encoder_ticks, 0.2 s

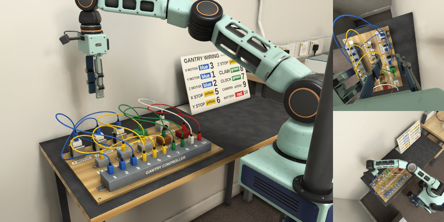R joints -9 60 68 46 -54 95 -39, 577 344 228, 1 2 -100, 100 2 1, 50. Torso joints 307. Base. Camera -309 676 514, 76 -53 -37, -58 -82 -1
1940,2734,2823,2571,1437,3132,1599,50,307,0,0,2048

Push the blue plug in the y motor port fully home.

1948,2688,2826,2551,1463,3182,1581,50,307,0,0,2048
